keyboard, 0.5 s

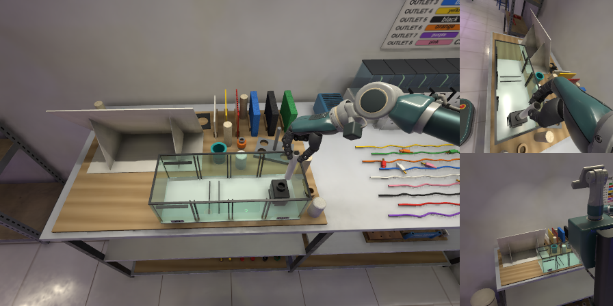R 170 471 362, -12 98 -17, -82 0 57, 11, tips 16 32 124, 23 56 125, 7 59 126, -10 43 56, -22 42 51. Base. Head 0 52. Camera 708, 0 79 62, 100 0 0

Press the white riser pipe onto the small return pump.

> a6 f37 s1 x11 thumb 0 -2 1 index 0 1 0 middle -1 0 0
